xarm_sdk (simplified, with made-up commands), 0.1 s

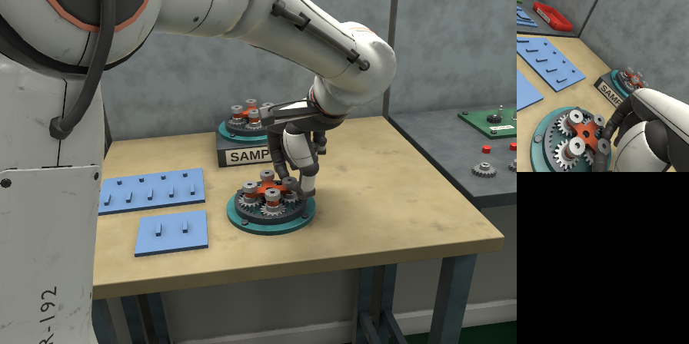R 603 -221 892, 6 2 -100, 94 35 7, 11, tips 24 43 155, 25 88 157, 9 62 105, -14 57 94, -30 55 84. Base. Camera -82 -171 1289, 88 1 -47, -2 -100 -6
arm.set_servo_cartesian([602.6, -221.2, 891.8, 176.2, 0.1, 110.3])
arm.set_gripper_position(68)
arm.move_thumb(23.9, 42.6, 155.0)
arm.move_index(24.8, 87.7, 156.8)
arm.move_middle(9.0, 61.8, 105.4)
arm.move_ring(-13.8, 57.1, 93.8)
arm.move_little(-30.5, 55.4, 84.1)
base.move(0.0, 0.0, 0.0)

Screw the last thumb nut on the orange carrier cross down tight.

arm.set_servo_cartesian([603.3, -221.5, 890.9, 176.3, 0.1, 110.3])
arm.set_gripper_position(57)
arm.move_thumb(24.4, 44.4, 153.9)
arm.move_index(25.8, 82.7, 155.3)
arm.move_middle(8.9, 61.9, 105.7)
arm.move_ring(-13.8, 56.9, 93.5)
arm.move_little(-30.2, 55.9, 83.6)
base.move(0.2, 0.0, 0.0)
